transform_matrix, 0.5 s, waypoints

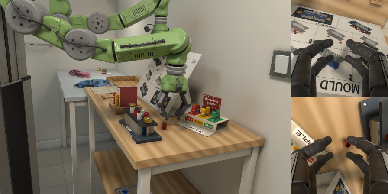R 605 -81 64, -1 5 -100, -98 -21 0, 28, tips 18 -22 146, 18 22 147, -18 21 147, -18 -21 146. L 523 281 235, 0 0 -100, -65 76 0, 23, tips 18 19 147, 18 -20 146, -18 -19 146, -18 19 146. Base. Camera 601 -901 346, -11 96 -26, 99 12 4
right matrix: 0.212 -0.977 -0.009 0.605 -0.976 -0.212 0.051 -0.081 -0.052 -0.002 -0.999 0.064; gripper: 0.028; thumb: 0.018 -0.022 0.146; index: 0.018 0.022 0.147; middle: -0.018 0.021 0.147; ring: -0.018 -0.021 0.146
left matrix: -0.763 -0.647 -0.001 0.523 -0.647 0.763 -0.002 0.281 0.002 -0.001 -1.000 0.235; gripper: 0.023; thumb: 0.018 0.019 0.147; index: 0.018 -0.020 0.146; middle: -0.018 -0.019 0.146; ring: -0.018 0.019 0.146
base: 0.000 0.000 0.000

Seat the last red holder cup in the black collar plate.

right matrix: 0.053 -0.999 0.003 0.602 -0.999 -0.053 0.000 -0.074 0.000 -0.003 -1.000 0.054; gripper: 0.027; index: 0.018 0.021 0.146; middle: -0.018 0.022 0.147; ring: -0.018 -0.021 0.147
left matrix: -0.763 -0.647 -0.001 0.524 -0.647 0.763 -0.002 0.281 0.002 -0.001 -1.000 0.234; middle: -0.018 -0.019 0.147
